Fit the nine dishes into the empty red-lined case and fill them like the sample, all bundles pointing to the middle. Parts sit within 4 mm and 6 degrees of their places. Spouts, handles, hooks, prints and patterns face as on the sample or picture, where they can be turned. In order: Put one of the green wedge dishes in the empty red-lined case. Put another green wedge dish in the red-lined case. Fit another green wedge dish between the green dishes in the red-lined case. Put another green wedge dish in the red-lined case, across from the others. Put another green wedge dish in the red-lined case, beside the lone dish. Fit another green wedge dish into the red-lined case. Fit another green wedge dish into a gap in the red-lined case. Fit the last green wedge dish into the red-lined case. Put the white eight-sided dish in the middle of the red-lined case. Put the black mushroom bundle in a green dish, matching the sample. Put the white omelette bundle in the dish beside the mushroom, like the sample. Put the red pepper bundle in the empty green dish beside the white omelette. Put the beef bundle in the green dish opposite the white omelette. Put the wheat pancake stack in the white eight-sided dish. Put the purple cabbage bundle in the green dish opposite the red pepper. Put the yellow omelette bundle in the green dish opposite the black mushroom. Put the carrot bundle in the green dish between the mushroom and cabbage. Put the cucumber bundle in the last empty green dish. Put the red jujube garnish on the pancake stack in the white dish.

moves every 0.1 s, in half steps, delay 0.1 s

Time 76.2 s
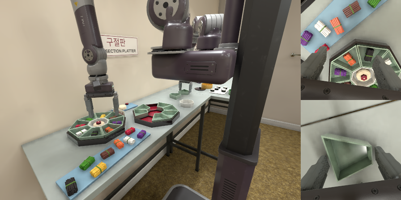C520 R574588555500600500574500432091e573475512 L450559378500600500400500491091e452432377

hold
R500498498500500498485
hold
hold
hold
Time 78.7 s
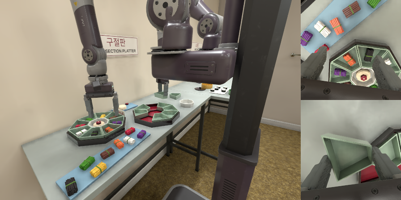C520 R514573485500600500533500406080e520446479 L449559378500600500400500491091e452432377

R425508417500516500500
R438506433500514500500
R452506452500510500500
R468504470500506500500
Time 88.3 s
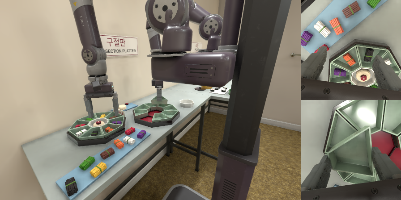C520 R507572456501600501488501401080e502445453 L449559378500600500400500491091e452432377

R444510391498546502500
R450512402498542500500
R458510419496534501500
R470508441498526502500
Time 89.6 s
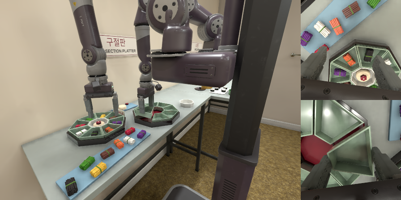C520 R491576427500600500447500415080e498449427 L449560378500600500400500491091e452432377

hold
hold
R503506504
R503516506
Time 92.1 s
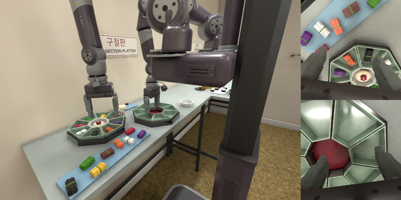C520 R503578437500600500443499418091e499450440 L449560378500600500400500491091e452432377

R589498570502510500500
R591500570502510500500
R591500572502510500500
R594502573502510500500
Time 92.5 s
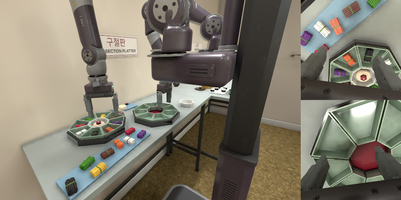C520 R522577452499600499437499422091e505453464 L449560378500600500400500491091e452432377

R593504572502510498500
R591506572504510497500
R591510572504510499500
R591512570504510497500
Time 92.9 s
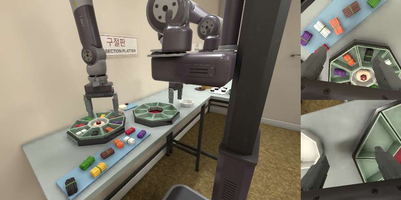C520 R541578468499600499431499427091e528457492 L449559378500600500400500491091e452432377

R582512564502508498500
R570512554502508498500
R550510539
R533506524502504498500
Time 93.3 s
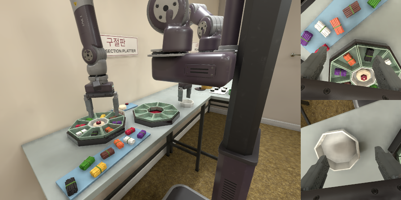C520 R558581480499600499427499432091e553458504 L450559378500600500400500491091e452432377

R517502513
R507500505
hold
hold
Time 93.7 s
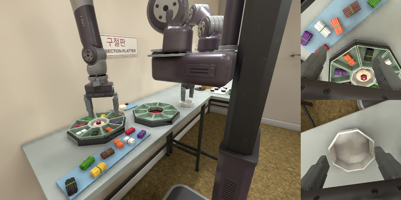C520 R561582483500600500426500433091e556458505 L449559378500600500400500491091e452432377

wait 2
R500500498
hold
R500498498
R500498498
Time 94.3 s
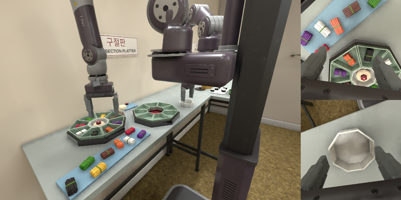C520 R561582483500600500426500433091e555458505 L449559378500600500400500491091e452432377

hold
hold
R502498498500500500464
hold
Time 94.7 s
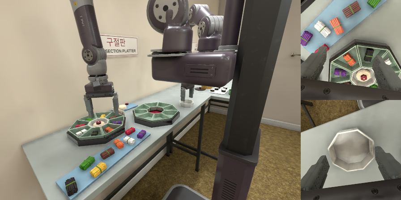C520 R560582483500600500426500433085e555458505 L449559378500600500400500491091e452432377

hold
hold
R500502500
R500512498
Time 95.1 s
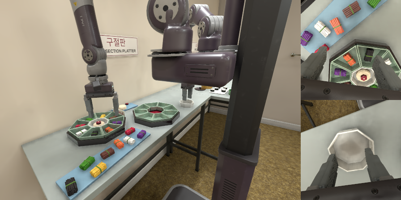C520 R560582483500600500426500433055e555459505 L449559378500600500400500491091e452432377

R497524496
R498532498
R500534498
R502526498
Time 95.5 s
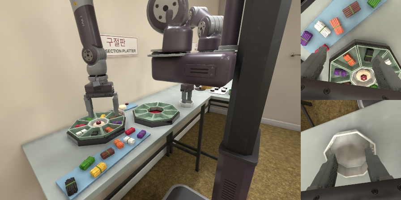C520 R560589483500600500426500433055e554466506 L449559378500600500400500491091e452432377

R502514498
hold
hold
R502498500
hold
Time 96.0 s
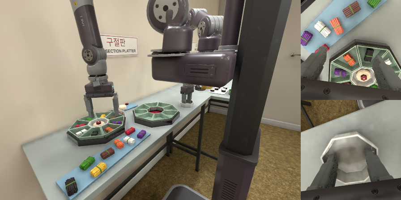C520 R560591483500600500426500433055e554468506 L449559378500600500400500491091e452432377

R502498500500502500515
hold
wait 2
R500496498
R500482498
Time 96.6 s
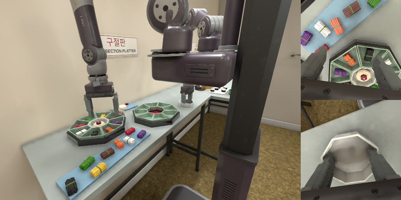C520 R560591483500600500425500433068e554468506 L449559378500600500400500491091e452432377

R502468498
R499460494500498500500e494462499 Le502500500
R490456492
R472456481500496500500
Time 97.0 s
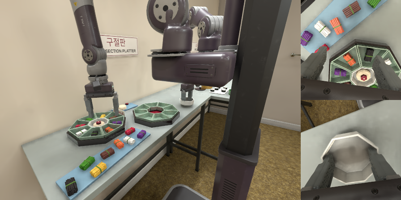C520 R559584482500600500426500433068e552460505 L450559378500600500400500491091e452432377

R450460465500494500500
R427468451500490502500
R411476442500488502500
R406486437500486500500
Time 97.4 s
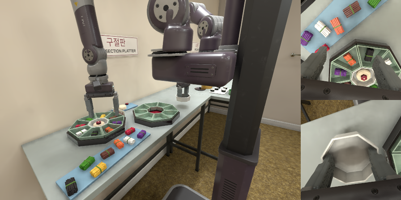C520 R547576474500600500430500428068e529453492 L449559378500600499400500491091e452432377

R408494434498486500500
R406502437498488502500
R406506437498488502500
R409508438498486502500
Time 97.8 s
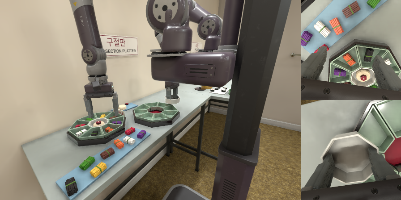C520 R526575461501600501437501422068e507451466 L449560378500600500400500491091e452432377

R411510442498486502500
R425510449498490502500
R439508459498492502500
R458506473498494502500
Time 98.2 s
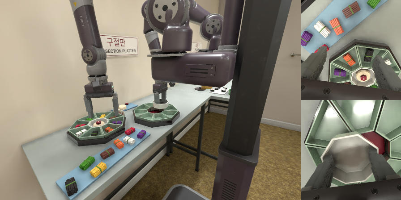C520 R508578449501600501444501417068e500451448 L449560378500600500400500491091e452432377

R477504486498496502500
R491502494
hold
hold
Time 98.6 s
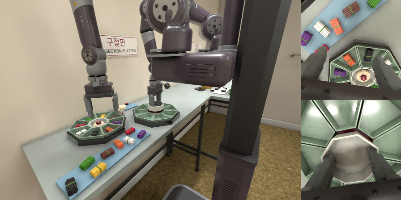C520 R503579446500600501446500416068e499452446 L449560378500600500400500491091e452432377

hold
hold
hold
R505498503
hold
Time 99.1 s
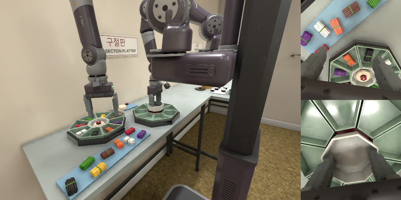C520 R503579446500600500446500416068e499452446 L449560378500600500400500491091e452432377

hold
hold
R502506500
R502516500
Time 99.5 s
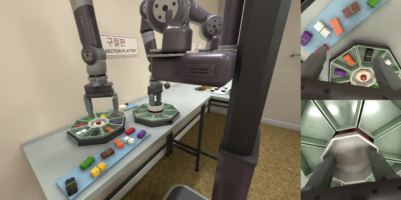C520 R503579446500600500446500416068e499452447 L449560378500600500400500491091e452432377

R502526500
R502532500
R502530500
R502524500
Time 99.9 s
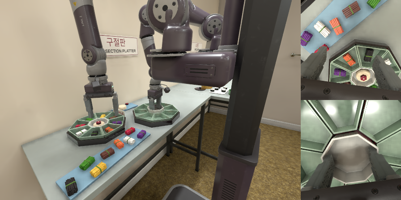C520 R503586446500600500446500416068e497459447 L449560378500600500400500491091e452432377

R502514500
R504508501
hold
hold
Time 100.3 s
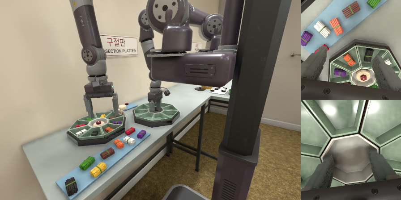C520 R503589446500600500446500416068e497462447 L449560378500600500400500491091e452432377

R502498500500500500490 L502498502500500500460
R502498500500500500490 L502498502500500500460
R502498500500500500497 L504498499500500500460
L504498499500500500481
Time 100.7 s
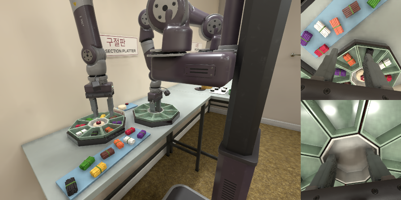C520 R503589446500600500446500416056e497462447 L449560378500600500400500491033e452432377

R502496502 L502498498
R502480502 L500502488500496502500
R505462503 L497510474500492502500
R514452511 L494518448500484500500
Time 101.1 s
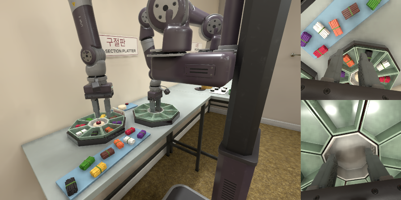C520 R504585447500600500446500416055e498458447 L449561375500600500401500488032e451433374

R525446526 L491526424500478500500
R542442549 L488532409500474500500
R558442568 L487538401500470500500
R569444580 L484540399498470500500
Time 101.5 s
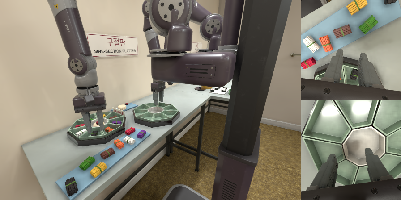C520 R512572456500600500446500416055e506445459 L445568356501600501405501469032e445441355

R576446587 L485540401498470500500
R576450589e579452591 L487540403498470502500e500524449
R576458587 L488540405498472502500
R576468587 L488536417500476502500
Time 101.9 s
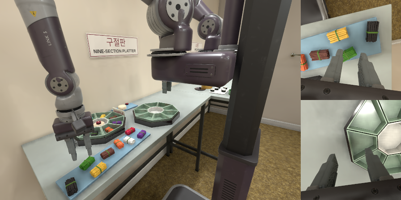C520 R527561475499600499446499416055e524434479 L442578334500600500414500449032e447450335

R576476585 L491530432500480500500
R574486586e550488527 L491518455498486500500e495522462
R574496587e538496519 L495510473498492502500e493512477
R574500587500500500500e584504545 L498504488
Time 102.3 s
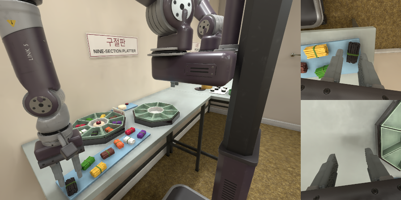C520 R542558493501600500446500416055e544431491 L440583323500600500420500439032e446456326

R573500584 L502500498
R562502569
R550502556
R534500538502500500500
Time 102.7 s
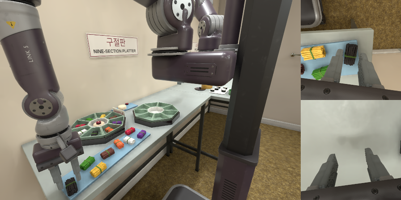C520 R555558509500600499447499415055e558432497 L440583323500600500421500439032e446456326

R522500520
R512498510
R505498505
hold
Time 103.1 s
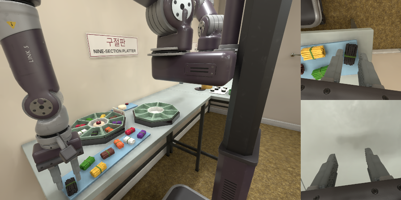C520 R558558512500600500447500415055e560432498 L440583323500600500421500439032e446456326

hold
hold
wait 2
R502500498 L502498502
hold
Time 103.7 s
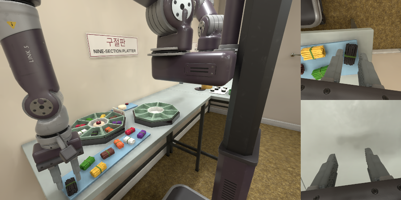C520 R558558512500600500447500415055e560432498 L440583323500600500421500439032e446456326

L502498500
hold
hold
L502512498500496500500
L502524498500494500500
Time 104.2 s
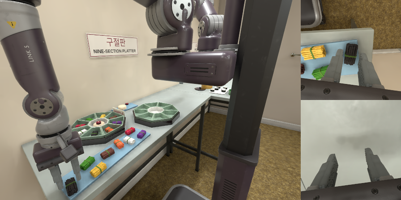C520 R558558512500600500447500415055e560432498 L440584323500600500421500438032e446457326

L502528498500496500500
L502526500
L502518500
L502510500
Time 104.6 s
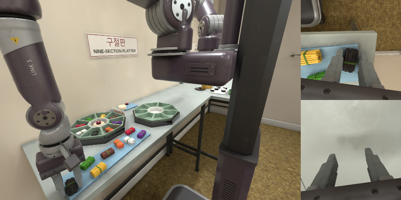C520 R558558512500600500447500415055e560432498 L440590323500600500422500437032e445463325

hold
hold
hold
L502498500500500500497
L502498500500500500496
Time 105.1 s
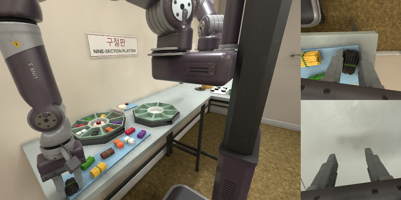C520 R558558512500600500447500415055e560432498 L440590323500600500422500437029e445463325

hold
L502498500500500500497
hold
hold
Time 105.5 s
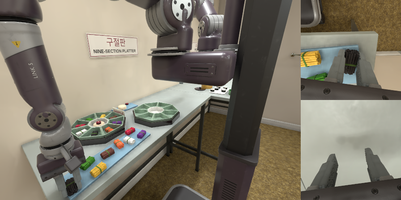C520 R558558512500600500447500415055e560432498 L440590323500600500422500437025e445463325

L502492500
L502478500500500500497
L505464505500500500496
L514458518500502500500
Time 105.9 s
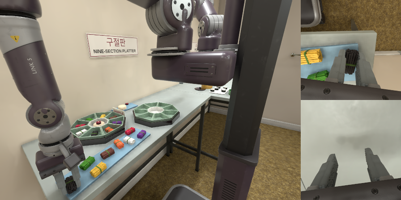C520 R558558512500600500447500415055e560432498 L440586323500600500422500437022e446459326

L528460537500506500500
L545462563500508500500
L559470582502510500500
L567480593502512500500
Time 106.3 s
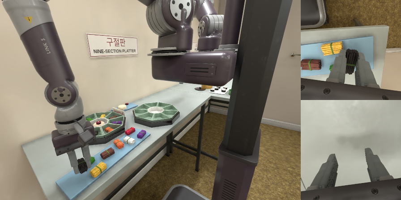C520 R558558512500600500447500415055e560432498 L449578336500600500419500442022e446451335

L570488598502514500500
L572496600502514500500
L572500600502514500500
L572500600502514500500
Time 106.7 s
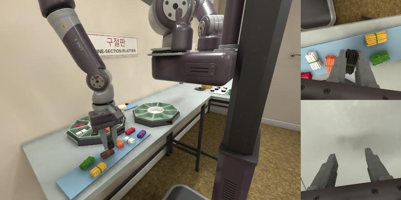C520 R558558512500600500447500415055e560432498 L464577358500600499413500450022e443453357

L572500600502514500500
L573500602502514500500
L573500602502514500500
Re500500498 L572500600504514499500e610508678
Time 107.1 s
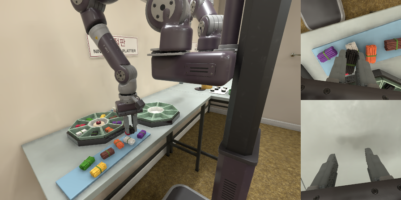C520 R558558512500600500447500415055e560432498 L480577380499600498408499460022e454457397

L574502598504514499500
L572506598504514497500
L570508598502514498500
R499498496 L570510596502512498500
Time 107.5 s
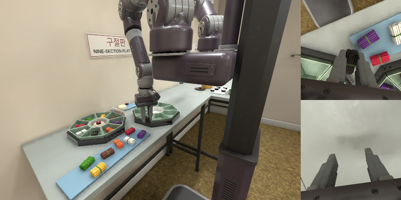C520 R558558512500600500447500415055e560432498 L495578402499600499405499470022e486455426

L564512589502512498500
L553512573502510498500
L537508554504508497500
L523506536
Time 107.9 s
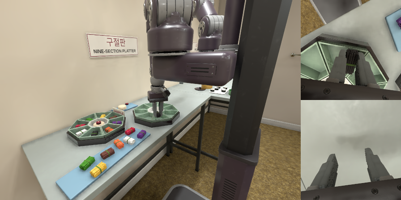C520 R558558512500600500447500415055e560432498 L507580418499600500403499477022e505454431

L514504518502502498500
L505502505
hold
hold
